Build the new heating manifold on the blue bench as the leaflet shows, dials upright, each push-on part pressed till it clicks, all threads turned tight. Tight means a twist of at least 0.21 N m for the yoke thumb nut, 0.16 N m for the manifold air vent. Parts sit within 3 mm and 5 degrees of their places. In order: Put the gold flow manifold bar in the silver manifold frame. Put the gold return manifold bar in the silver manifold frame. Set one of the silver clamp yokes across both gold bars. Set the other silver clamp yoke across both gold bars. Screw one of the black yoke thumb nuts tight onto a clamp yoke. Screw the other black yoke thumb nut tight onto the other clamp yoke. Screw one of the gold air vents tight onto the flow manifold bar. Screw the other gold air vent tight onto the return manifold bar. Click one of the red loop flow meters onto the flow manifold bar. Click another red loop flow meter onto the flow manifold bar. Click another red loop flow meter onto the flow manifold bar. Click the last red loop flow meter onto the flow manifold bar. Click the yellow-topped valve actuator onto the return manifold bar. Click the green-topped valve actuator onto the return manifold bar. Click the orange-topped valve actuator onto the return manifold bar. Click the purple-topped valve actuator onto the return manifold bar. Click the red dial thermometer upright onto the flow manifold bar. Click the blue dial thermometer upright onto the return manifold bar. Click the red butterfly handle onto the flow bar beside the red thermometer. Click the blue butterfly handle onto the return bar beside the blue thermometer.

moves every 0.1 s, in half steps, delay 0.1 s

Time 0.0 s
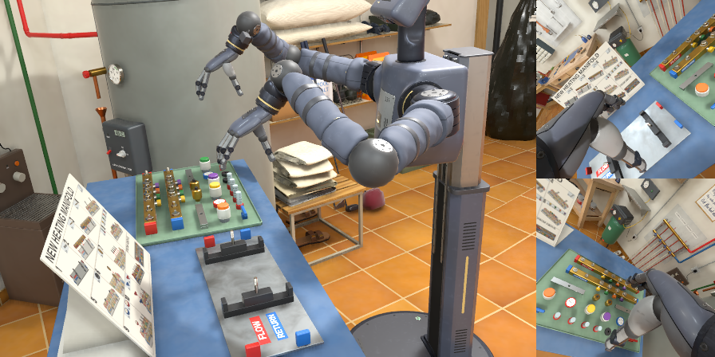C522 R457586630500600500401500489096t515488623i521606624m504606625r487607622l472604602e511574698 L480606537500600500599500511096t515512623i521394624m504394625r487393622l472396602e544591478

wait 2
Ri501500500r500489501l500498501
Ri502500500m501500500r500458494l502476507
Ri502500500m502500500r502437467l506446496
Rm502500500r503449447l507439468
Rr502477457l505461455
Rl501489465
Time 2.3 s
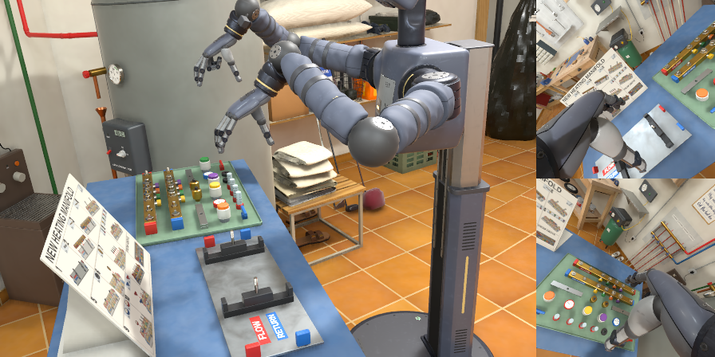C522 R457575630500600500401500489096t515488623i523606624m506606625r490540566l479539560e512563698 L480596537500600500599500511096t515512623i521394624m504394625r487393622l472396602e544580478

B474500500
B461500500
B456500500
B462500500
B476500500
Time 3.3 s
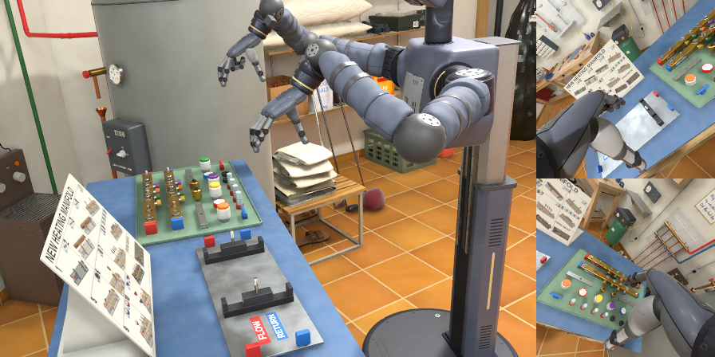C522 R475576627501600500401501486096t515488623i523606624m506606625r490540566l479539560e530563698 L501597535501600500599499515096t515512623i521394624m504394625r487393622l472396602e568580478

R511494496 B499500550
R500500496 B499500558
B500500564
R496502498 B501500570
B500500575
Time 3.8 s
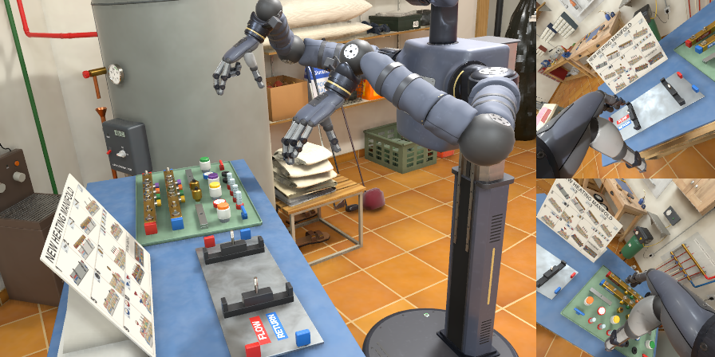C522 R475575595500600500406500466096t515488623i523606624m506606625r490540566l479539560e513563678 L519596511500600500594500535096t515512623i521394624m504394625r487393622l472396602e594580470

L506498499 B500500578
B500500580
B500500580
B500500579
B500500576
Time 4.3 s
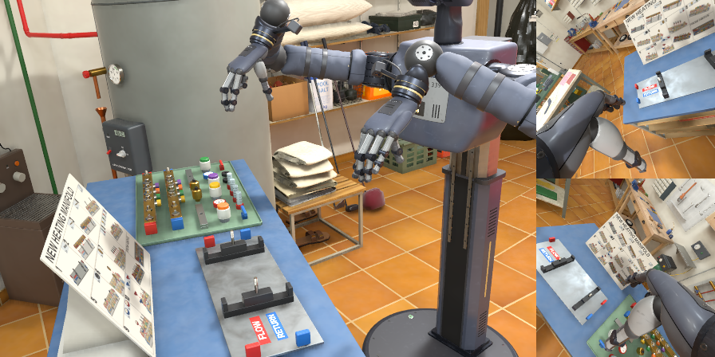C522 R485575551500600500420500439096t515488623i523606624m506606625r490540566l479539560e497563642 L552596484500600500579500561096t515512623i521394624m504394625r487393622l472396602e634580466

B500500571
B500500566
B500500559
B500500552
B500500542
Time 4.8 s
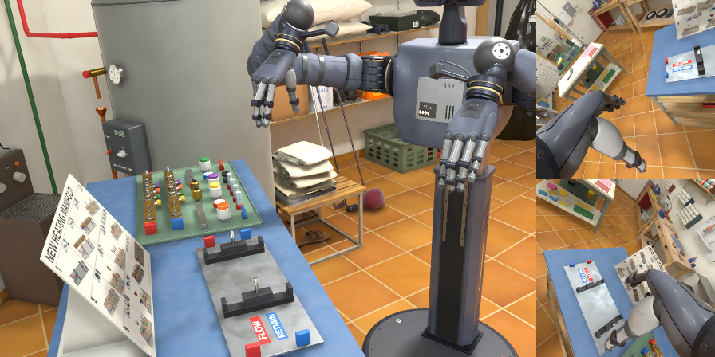C522 R502575518500600500438500422096t515488623i523606624m506606625r490540566l479539560e491563607 L585596470500600500562500579096t515512623i521394624m504394625r487393622l472396602e670580473

R498500504 L497500502 B500500533
B500500522
B500500512
R497500502 L497498502 B504500504
B515500500
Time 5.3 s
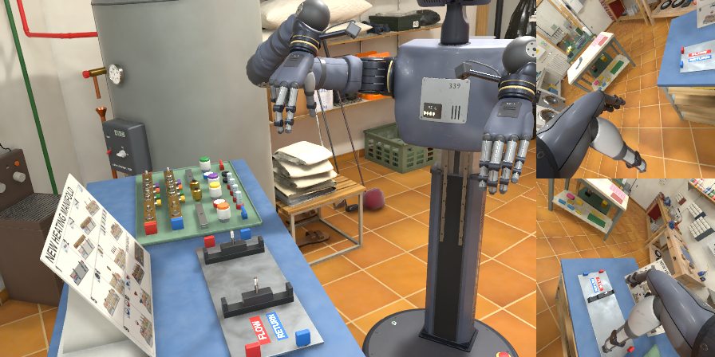C522 R511575507500600500446500416096t515488623i523606624m506606625r490540566l479539560e491563592 L597596466500600500554500584096t515512623i521394624m504394625r487393622l472396602e684580479

B530500499
B543500500
B551500500
B552500500
B548500500
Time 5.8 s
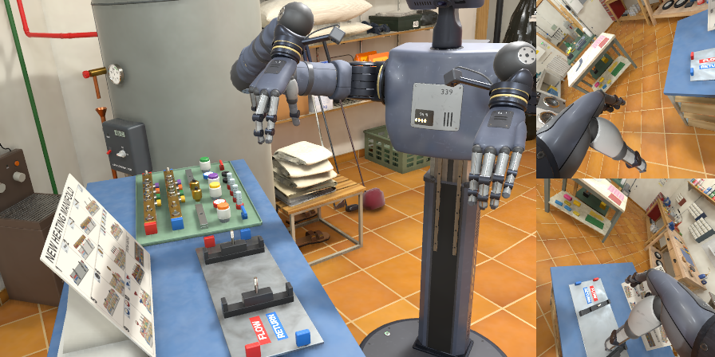C522 R499575490500600500446500416096t515488623i523606624m506606625r490540566l479539560e482563578 L585596449500600500554500584096t515512623i521394624m504394625r487393622l472396602e674580465

B538500500
B524500500
R505494509 B509500498
B500500486
B498500468
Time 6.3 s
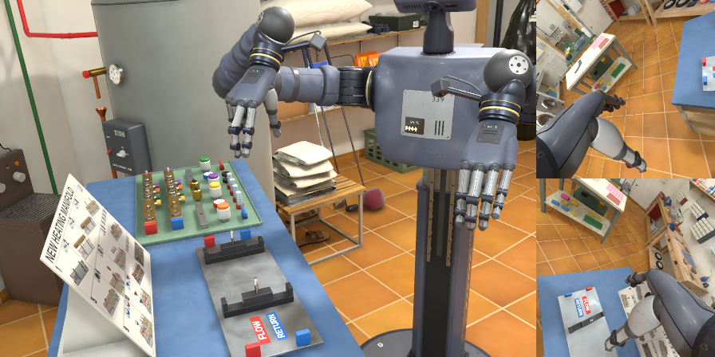C522 R491576478500600501445501416096t515488623i523606624m506606625r490540566l479539560e473563564 L577596437500600500554500584096t515512623i521394624m504394625r487393622l472396602e665580450

R498498508 L497498506 B499500452
B500500446
B501500449
B501500462
B500500481
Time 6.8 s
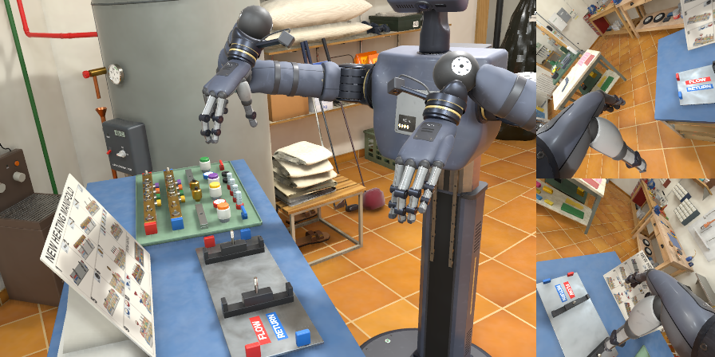C522 R475575501500600500431500427096t515488623i523606624m506606625r490540566l479539560e473563586 L553596445500600500568500573096t515512623i521394624m504394625r487393622l472396602e644580443

hold
R507498496 L508498498
L502500496
hold
hold
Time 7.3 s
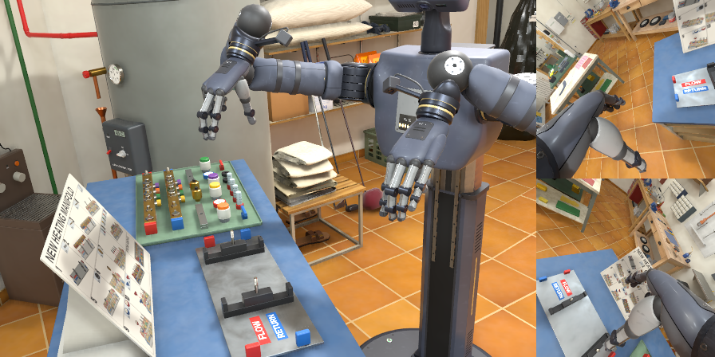C522 R475575503500600500430500428096t515488623i523606624m506606625r490540566l479539560e474563591 L552596446500600500569500572096t515512623i521394624m504394625r487393622l472396602e639580441

hold
R503498501
hold
hold
hold
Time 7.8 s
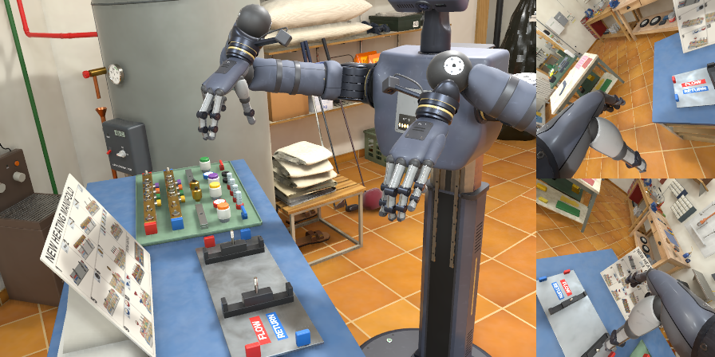C522 R475575503500600500430500428096t515488623i523606624m506606625r490540566l479539560e474563590 L552596446500600500569500572096t515512623i521394624m504394625r487393622l472396602e640580441

R500500500499500498500
R507504496497500495500
R517508490493498488500
R526512485489496478500
R532514479485496471500
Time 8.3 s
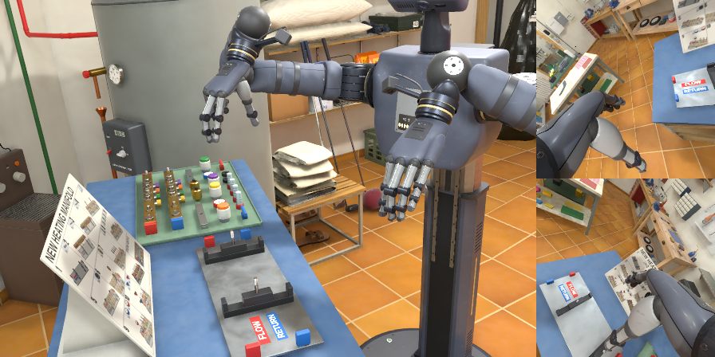C522 R478576501507600496431502428096t515488623i523606624m506606625r490540566l479539560e473564590 L552596446500600500569500572096t515512623i521394624m504394625r487393622l472396602e640580441

R541512476483496464500
R552508474480498454500
R560502472476498444500e496536505
R563494472474500436500e496540509
R563482477473502427500e497546511
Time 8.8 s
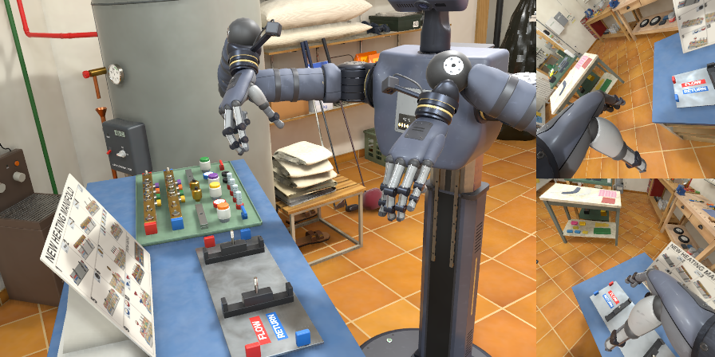C522 R493578493547586479437516424096t515488623i523606624m506606625r490540566l479539560e472573591 L552596446500600500569500572096t515512623i521394624m504394625r487393622l472396602e640580441

R559466481474504418500e499556510
R549448485473508407500e500558516
R533432492475510399500
R508420502479510389500
R478412511482512383500
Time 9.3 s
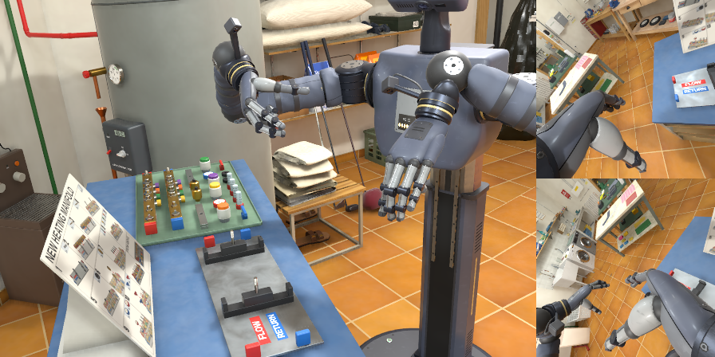C522 R507562488590517461457543421096t515488623i523606624m506606625r490540566l479539560e472587594 L552596446500600500569500572096t515512623i521394624m504394625r487393622l472396602e639580441

R442410520485512376500e511566531
R407418532485512369500e515566537
R371434541487510364500e519566540
R342460552489508360500
R318494561487508357500
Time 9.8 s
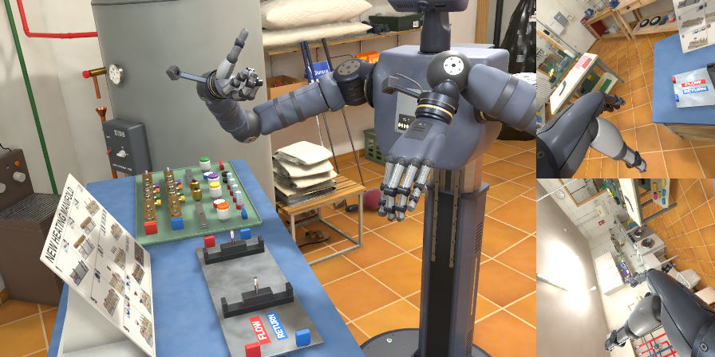C522 R482537496541420457512552416096t515488623i523606624m506606625r490540566l479539560e476604603 L552596446500600500569500572096t515512623i521394624m504394625r487393622l472396602e640580441

R303532572486506355500
R301572581484504356500
R314608590483504357500
R334640596478506357500
R357656601474508362500e538540549
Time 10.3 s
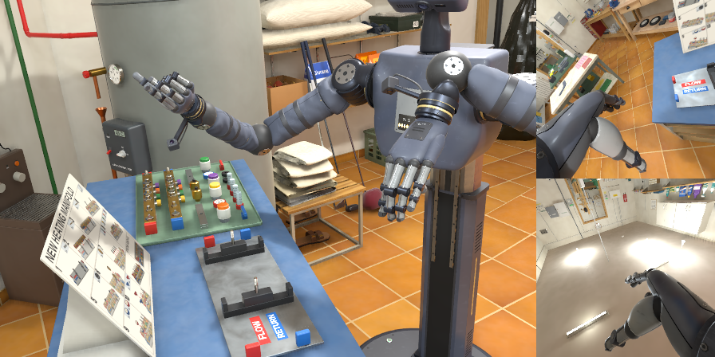C522 R422559521420448470543485411096t515488623i523606624m506606625r490540566l479539560e486621619 L552596446500600500569500572096t515512623i521394624m504394625r487393622l472396602e640580441

R380650604463506371500
R400638606452506380500
R413638619451514385500e534534522
R421644649463526394500e532522534
R435640676482536406500e526502552
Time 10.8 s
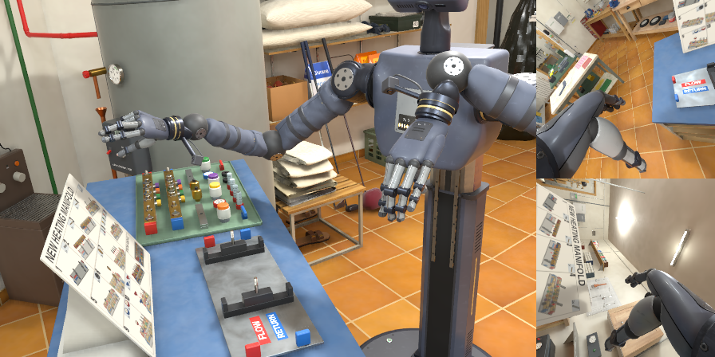C522 R396598549409535480491433426096t515488623i523606624m506606625r490540566l479539560e493628627 L552596446500600500569500572096t515512623i521394624m504394625r487393622l472396602e640580441

R457620686494540420500e520486560
R480598679498538429500e516478558
R499578663497536437500e514474552
R513558643497534444500e511472547
R523542626497532448500e508470542
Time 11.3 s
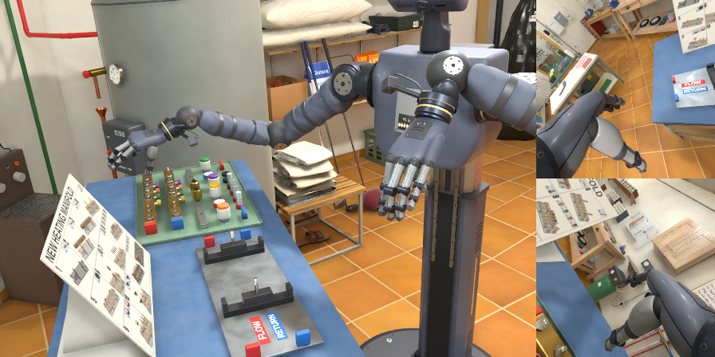C522 R391628596449586499428457445096t515488623i523606624m506606625r490540566l479539560e499625642 L552596446500600500569500572096t515512623i521394624m504394625r487393622l472396602e640580441

R529528608496528454500e505470536
R530518594494526459500e505470532
R530510578496522465500e503472528
R530504562497518472500e502476522
R527500549497516476500e501480518
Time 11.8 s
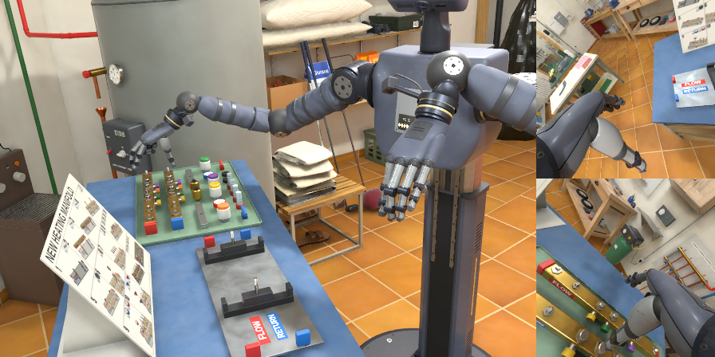C522 R401635622485599502407487466096t515488623i523606624m506606625r490540566l479539560e501618652 L552596446500600500569500572096t515512623i521394624m504394625r487393622l472396602e640580441

R522498538498512480500e501482513
R518496527498508485500e498486508
R512498516498506489500e499490505
R505498509
hold
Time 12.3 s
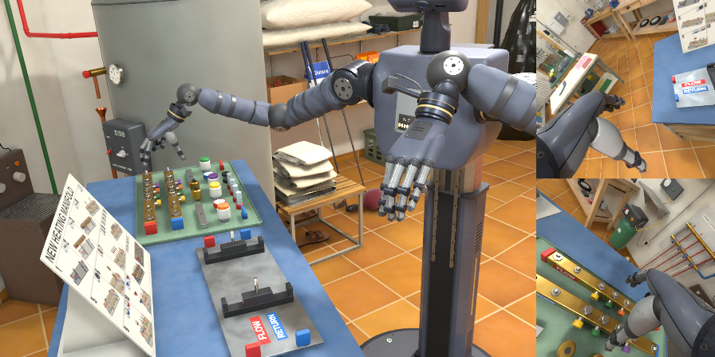C522 R406635630500600500403500475096t515488623i523606624m506606625r490540566l479539560e502614655 L552596446500600500569500572096t515512623i521394624m504394625r487393622l472396602e639580441

hold
Rt500502501i500496501m500498500 L515500491
R497500499t500510501i500486501m500489500 L533500481
R489502497t500511501i500486501m500488500 L553500471
R479508496t500514501i501489500m500488500 L565500464
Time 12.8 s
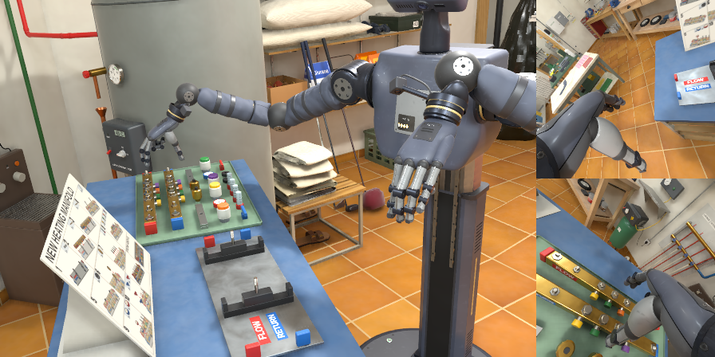C522 R406635630500600500403500475089t515494624i523596626m506600625r490540566l479539560e501614655 L556596443500600500570500572096t515512623i521394624m504394625r487393622l472396602e643581442

R464530494t500512500i501496500m500488500 L568498462
R452554494t500505500i500496500m500495500 L564500462
R448566494t500504500i500496500m500495500 L550500470
R452566494500502500500t500507500m500497500r500500499l500500499 L533500481
R467554496t501525498i499489500m500489499r500500497l500500498 L515500491
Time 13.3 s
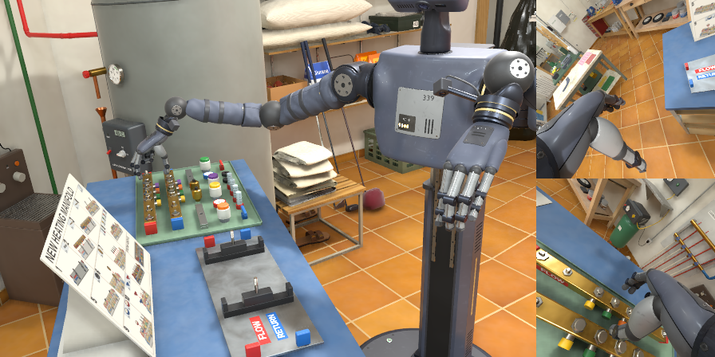C522 R395646628500600500403500475065t515507625i524586626m506587625r490540566l479539560e495611650 L572596434500600500570500572096t515512623i521394624m504394625r487393622l472396602e662581446

R484538496t500506500i500497500m500496500r500500499l500500499 L505500497
R495520499t500494500i500502500m500502500r500500501l501500501
hold
R500500500
hold
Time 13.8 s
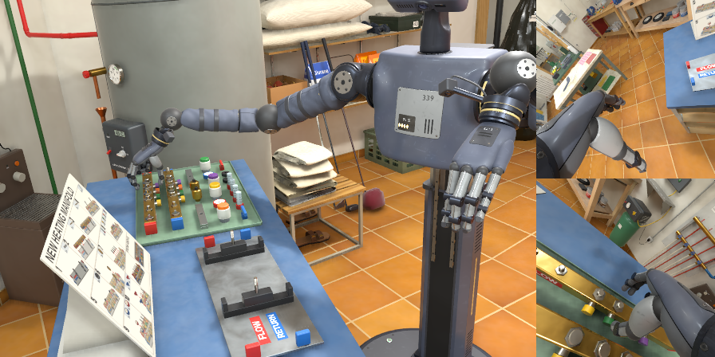C522 R391653628500600500403500476060t515510625i524585626m506585625r490540566l479539560e492612646 L573596434500600500570500572096t515512623i521394624m504394625r487393622l472396602e664581447

R500502500
R500516500t500499500
R502530499
R502538499
R500540500
R500538500
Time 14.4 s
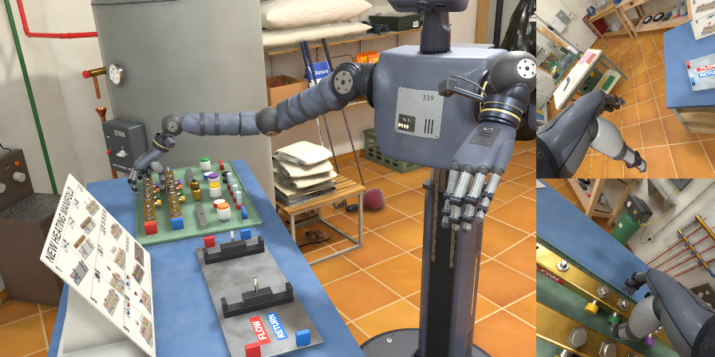C522 R391659628500600500403500476062t515509625i524585626m506585625r490540566l479539560e493614645 L573596434500600500569500572096t515512623i521394624m504394625r487393622l472396602e664581447

R502532499
R502518499
hold
R500500500
hold
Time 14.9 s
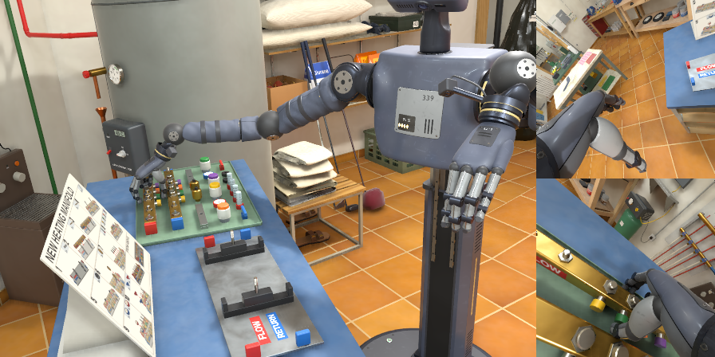C522 R391665628500600500403500476062t515509625i524585626m506585625r490540566l479539560e493617643 L573596434500600500569500572096t515512623i521394624m504394625r487393622l472396602e664581447

Rt500504500i500497500m500496500
Ri500496500m500495500
Rt500504500i500496500m500495500
R500498500t500504500i500495500m500495500
Rt500504500i500495500m500495500
Rt500499500i500495500m501500500
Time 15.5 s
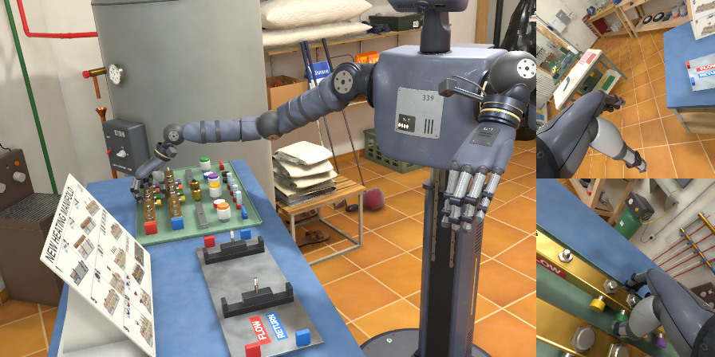C522 R391665628500600500403500476052t515513625i524580626m506580625r490540566l479539560e493617643 L573596434500600500569500572096t515512623i521394624m504394625r487393622l472396602e664581447

Rt500508499i500496499m500496499r500500499l500500499
Rt502528494i499487497m500487496r500500497l500500498
Rt504546485i498479495m499479493l500500497
Rt505550481i498476494m499476492r500500497
R500494500t505550480i498474493m499475491r500500497l501500497
R500478500m499474491r500500497
R502456496i497473493r500500497l501501498
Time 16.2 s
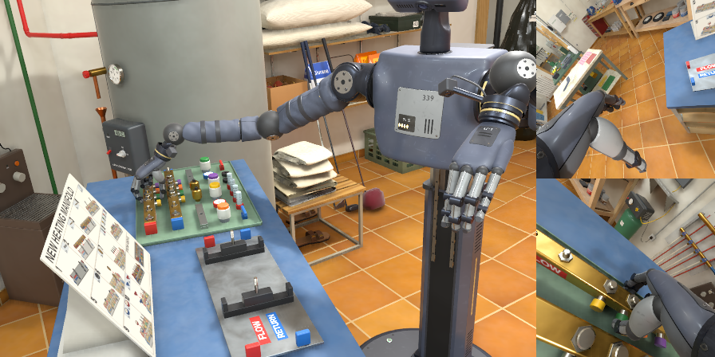C522 R391665628500600500403500476048t515515624i524578625m506578625r490540562l479539556e493617643 L573596434500600500569500572096t515512623i521394624m504394625r487393622l472396602e664581447

R511428479r500500497l500500498
R524412458
R540416434499498503500r500501497l500500498
R550436419
R554460410
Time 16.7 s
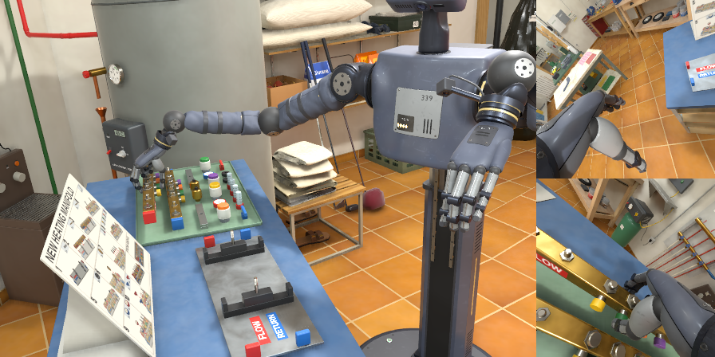C522 R396652620500600500403501476047t516516624i523578625m506578625r490540558l479540553e495614648 L573596434500600500569500572096t515512623i521394624m504394625r487393622l472396602e664581447

R554476407r500501499l500501499
R554482407500498500500
R556482406
R556482406r499501499l500501499
R556482406498498501500
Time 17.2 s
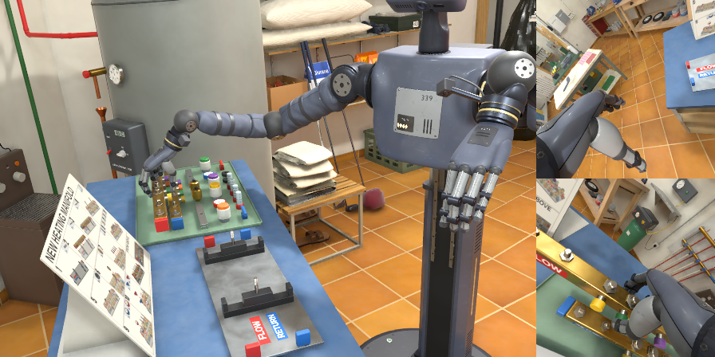C522 R410647595501600501403501475047t516516624i523578625m506578625r490541557l478541552e497618646 L573596434500600500569500572096t515512623i521394624m504394625r487393622l472396602e664581447

R556484406
R554484407
R555486409
R555484409
R557484408498498501500
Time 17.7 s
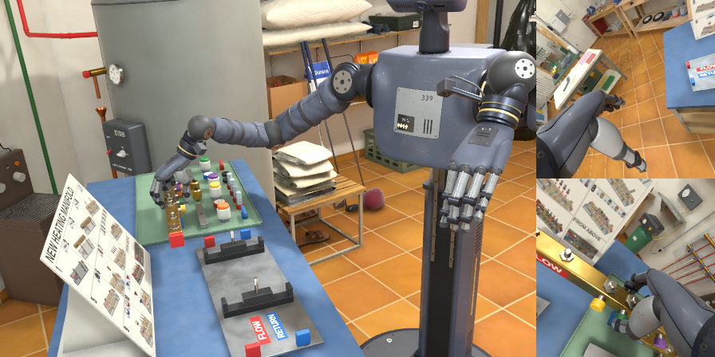C522 R424646570500600500403501474047t516516624i523578625m506578625r490542556l478542551e494624637 L573596434500600500569500572096t515512623i521394624m504394625r487393622l472396602e664581447

R556484406
R555486409
R555484409
R555484409500498500500
R556484406
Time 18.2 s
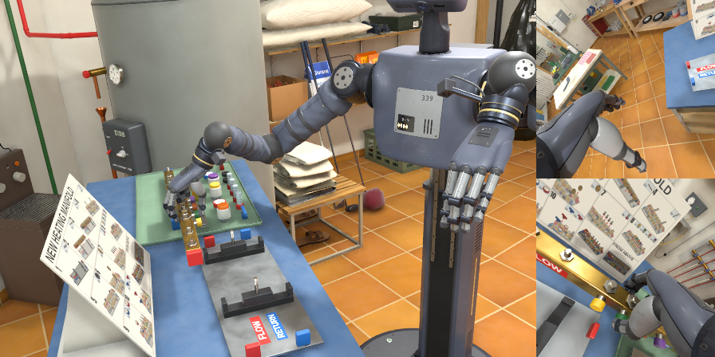C522 R438645545500600500404500473047t516516624i523578625m506578625r490542556l478542551e491630619 L573596434500600500569500572096t515512623i521394624m504394625r487393622l472396602e664581447

R555484409498498501500
R555484409
R555486409
R555488409
R555492412499498503500
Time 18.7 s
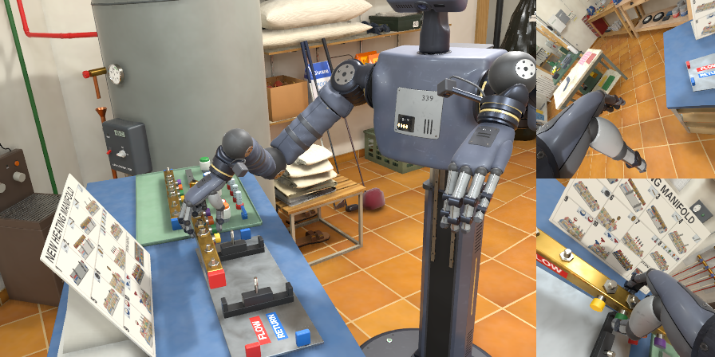C522 R453643520501600500404501472047t516516624i523578625m506578625r490542556l478542551e492633596 L573596433500600500569500572096t515512623i521394624m504394625r487393622l472396602e664581447

R552498416
R547512423t503549480r500501500e520500439
R541524436e521502453
R526532461e517508478
R511528487
